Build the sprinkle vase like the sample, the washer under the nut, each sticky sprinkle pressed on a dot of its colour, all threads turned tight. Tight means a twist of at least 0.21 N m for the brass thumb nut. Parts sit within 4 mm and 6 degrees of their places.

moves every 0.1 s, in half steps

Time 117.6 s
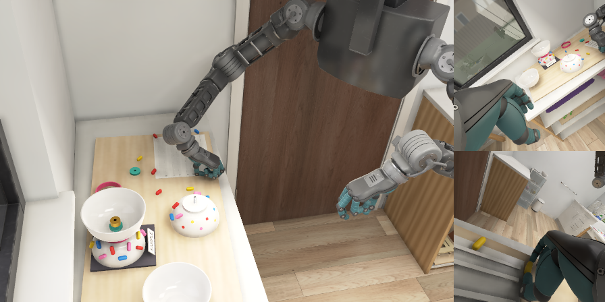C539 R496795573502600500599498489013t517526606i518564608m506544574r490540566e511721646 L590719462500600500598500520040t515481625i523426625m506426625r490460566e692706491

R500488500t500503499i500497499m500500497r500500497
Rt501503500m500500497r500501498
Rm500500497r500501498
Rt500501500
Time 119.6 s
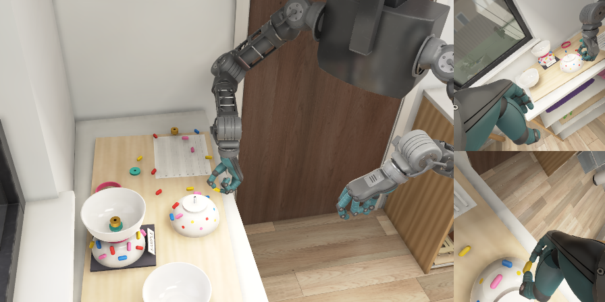C539 R502775534446572457576564513010t518528607i518564608m506544569r490541560e511722637 L590719462500600500598500520040t515481625i523426625m506426625r490460566e692706491

hold
hold
R490512493496498509500
R483524486493496517500
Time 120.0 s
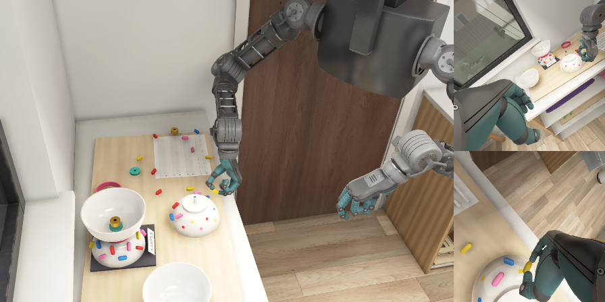C539 R501777533443569455573568512010t518528607i518564608m506544569r490541560e511722637 L590719462500600500598500520040t515481625i523426625m506426625r490460566e692706491

R484528484495496514500
R486524488497498508500
R485518490
R490514493499500502500
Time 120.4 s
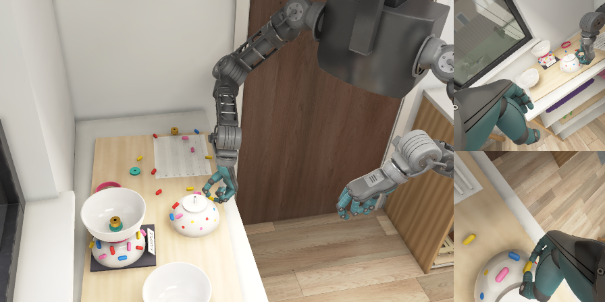C539 R497782530440565453569572512010t518528607i518564608m506544569r490541560e512723635 L590719462500600500598500520040t515481625i523426625m506426625r490460566e692706491

R495508494
R498506496
R497506498
hold
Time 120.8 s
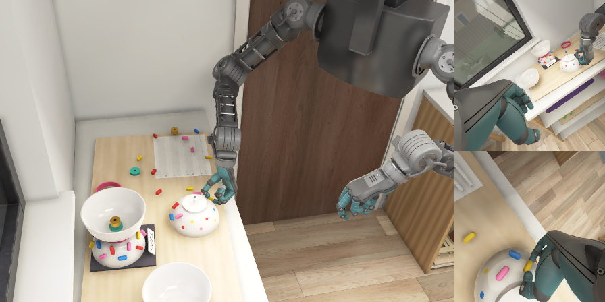C539 R497782530440564453568572511010t518528606i518564607m506544569r490541560e512723635 L590719462500600500598500520040t515481625i523426625m506426625r490460566e692706491

hold
hold
hold
hold
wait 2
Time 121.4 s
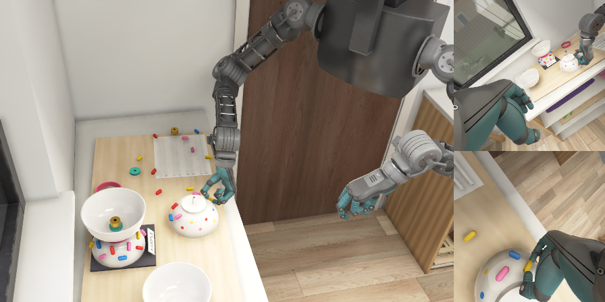C539 R497782529440564453568572511010t518528606i518564608m506544569r490541560e512723634 L590719462500600500598500520040t515481625i523426625m506426625r490460566e692706491

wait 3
R505504503t499501499
Rt500501500i500499500
R507500505t500499500i500501500
R508498506t500497500i500503500
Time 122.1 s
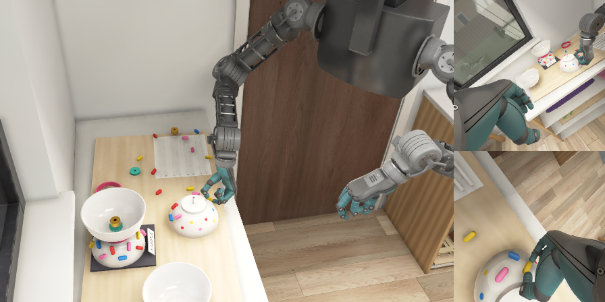C539 R497782530440564453568572511011t517528607i518564608m506544569r490541560e512723634 L590719462500600500598500520040t515481625i523426625m506426625r490460566e692706491

R510492510t500495501i500505500
R513486514t499493500i499507500m500500502r500500502
R514474522499506497500t500496499m500500504r500499504
R512466532497514493500t500499499m500500504r500499504e499498533
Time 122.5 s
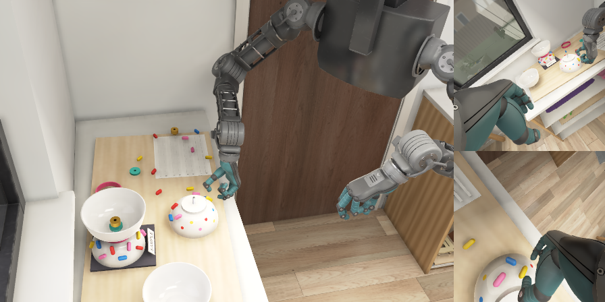C539 R500778534440565454570571509021t517521607i517571608m506543572r490540563e511723638 L590719462500600500598500520040t515481625i523426625m506426625r490460566e692706491

R498466542493530485500m500500503r500500503
R481472545490544479500m500500502r500500502
R465478544490550476500
R457484541488550475500
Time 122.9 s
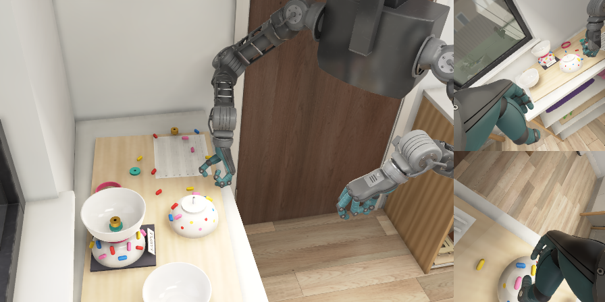C539 R495772544438572469578559480021t517521607i517571608m506543574r490540566e511721647 L590719462500600500598500520040t515481625i523426625m506426625r490460566e692706491

R452490542488550475500
R447496541490550476500
R441498540490550476500
R440500538490550476500
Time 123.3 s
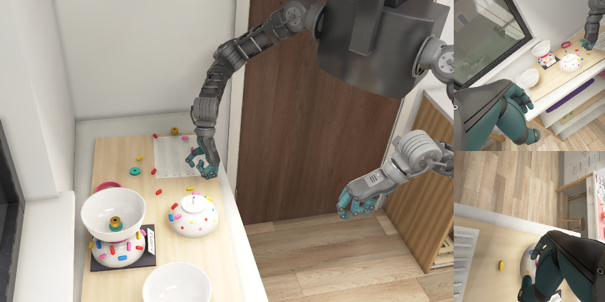C539 R483771553444582486573541446021t517521607i517571608m506543574r490540566e512719656 L590719462500600500598500520040t515481625i523426625m506426625r490460566e692706491

R440502538490548476500e511498527
R437504539488550475500e514502522
R437508539488550475500
R435510538490550476500
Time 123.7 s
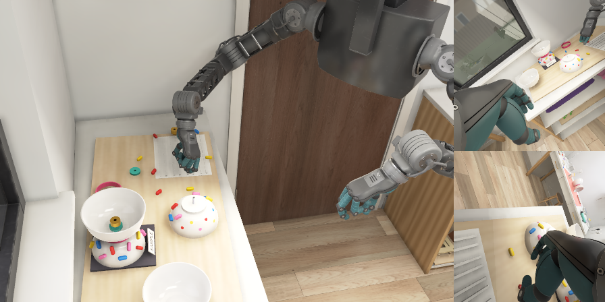C539 R470773562458591497554523419021t517521607i517571608m506543574r490540566e514718661 L590719462500600500598500520040t515481625i523426625m506426625r490460566e692706491

R436510536490550476500
R436512536490550476500
R436516536490550476500
R436518536489550478500
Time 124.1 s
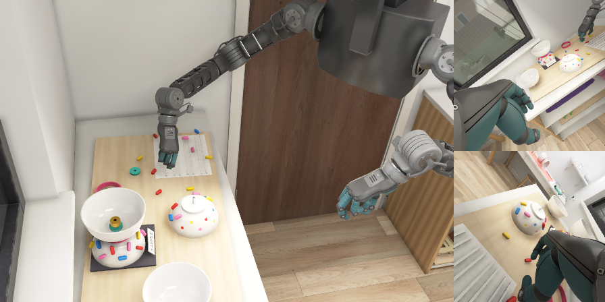C539 R457776570475597503522508403021t517521607i517571608m506543574r490540566e516720662 L590719462500600500598500520040t515481625i523426625m506426625r490460566e692706491

R440522534489550478500
R441528532490550476500
R446534529490550476500
R453540526490546479500
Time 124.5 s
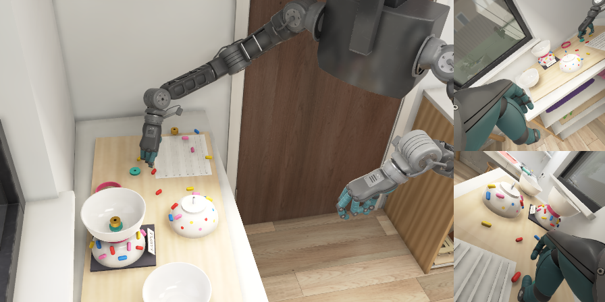C539 R445783577494600500485499401021t517521607i517571608m506543574r490540566e517722659 L590719462500600500598500520040t515481625i523426625m506426625r490460566e692706491

R470540518493532485500
R485534507496516492500
R494518501
R499506502
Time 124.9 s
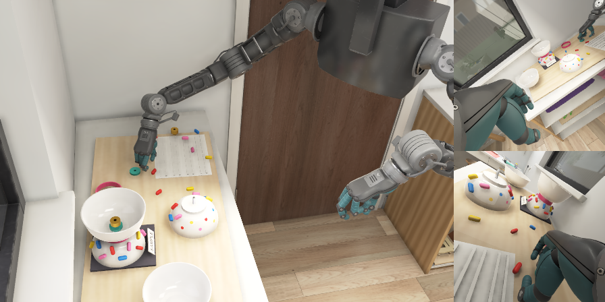C539 R443789579500600498474498404021t517521607i517571608m506543574r490540566e518724655 L590719462500600500598500520040t515481625i523426625m506426625r490460566e692706491

R499502502502500501500
R500500500
hold
R503502499
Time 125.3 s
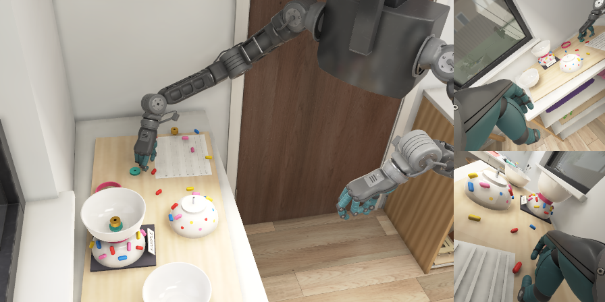C539 R443789579500600498473498404021t517521607i517571608m506543574r490540566e518724656 L590719462500600500598500520040t515481625i523426625m506426625r490460566e692706491

R511512495499500494500
R518522488497500491500
R518526488496500492500
R512524494498500496500
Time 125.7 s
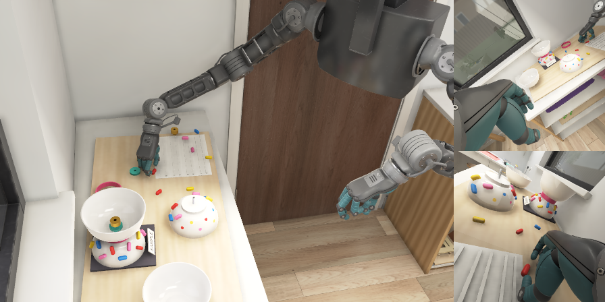C539 R446793577505600496473498404021t517521607i517571608m506543574r490540566e518726654 L590719462500600500598500520040t515481625i523426625m506426625r490460566e692706491

R504520498499500497500
R499514497
R498508499
hold
hold
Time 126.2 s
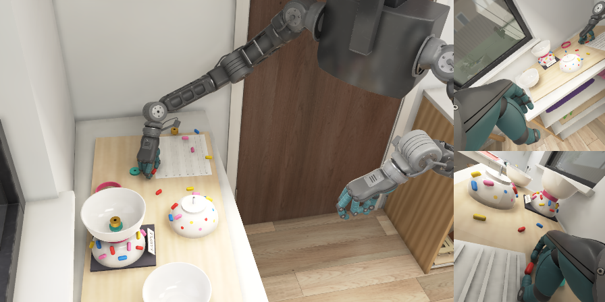C539 R446796577506600496473498404021t517522606i517571608m506543574r490540566e519726652 L590719462500600500598500520040t515481625i523426625m506426625r490460566e692706491

Rt499500500
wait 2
R502502501t500505500i500495500
hold
R502500501i500495500
R503498499i500495500
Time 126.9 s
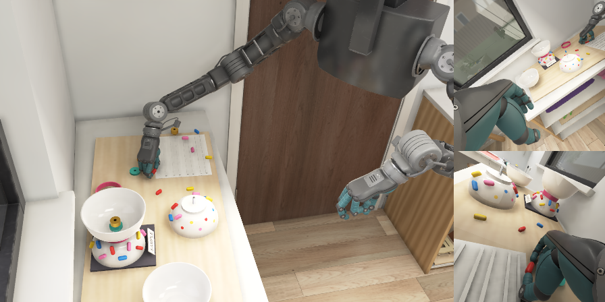C539 R447796577506600496473498404014t517526606i517567608m506543574r490540566e519726652 L590719462500600500598500520040t515481625i523426625m506426625r490460566e692706491

R501496498t500502500i500495500
R500496500t500502500i500495500
R499494502t500499500i500499499
R499494502t500500499i500498498m500500498r500500499
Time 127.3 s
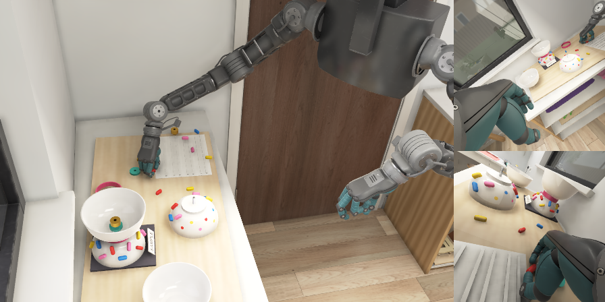C539 R447795577506600496473498404010t517528606i518562608m506543574r490540566e519726653 L590719462500600500598500520040t515481625i523426625m506426625r490460566e692706491

R500490500t500502500i500497499m500500497r500500497
R500488500t500504501i500496501m500500501r500500501
R500492500t500504501i500496501r500500501
Rt500505500i500495500r500500502
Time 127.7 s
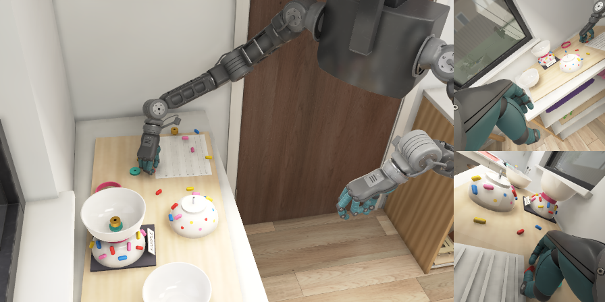C539 R447793577506600496473498404006t517530607i518559608m506543573r490540565e519726653 L590719462500600500598500520040t515481625i523426625m506426625r490460566e692706491

Ri501495500
Rt501504500i501495500
Rt501503500i501495500
Rt500503500
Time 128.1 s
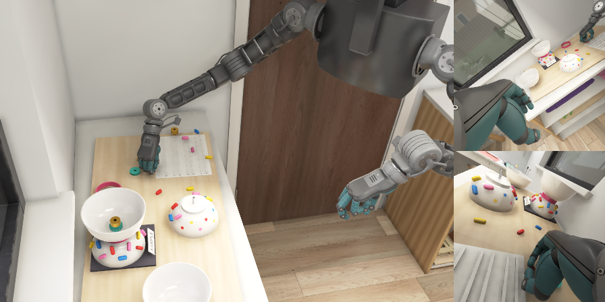C539 R447793577506600496473498404000t518535607i519553608m506543574r490540566e519726653 L590719462500600500598500520040t515481625i523426625m506426625r490460566e692706491

Rt500496500i499510500
R500494500t499487500i497520499
R498488503t499487501
R483478515t499491501
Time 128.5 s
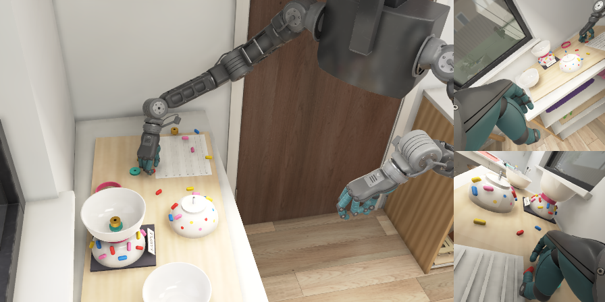C539 R446792577506600496473498404015t517526607i517569607m506543574r490540566e518725654 L590719462500600500598500520040t515481625i523426625m506426625r490460566e692706491

R470470526t500496499
R475476519
R490492508
hold
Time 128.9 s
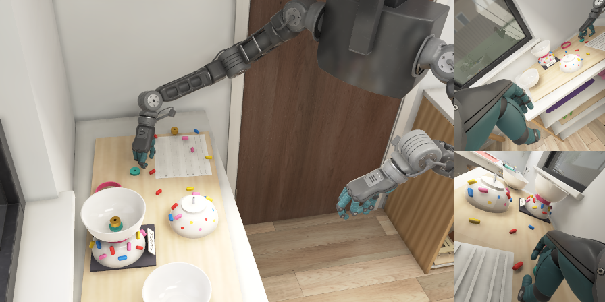C539 R442787581506600496473498404020t517522606i517571607m506543574r490540566e516723655 L590719462500600500598500520040t515481625i523426625m506426625r490460566e692706491

hold
R502478497500504500500
R506458487500506500500
R513452467501514503500
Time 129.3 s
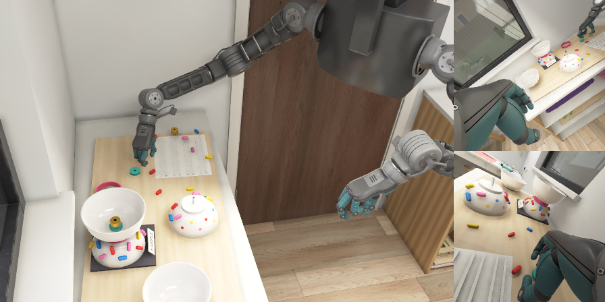C539 R443783579506600496471498404020t517522606i517571607m506543574r490540566e516723657 L590719462500600500598500520040t515481625i523426625m506426625r490460566e692706491

R520462446502522504500
R530482428502526504500
R532502422502530504500
R530526421502532504500
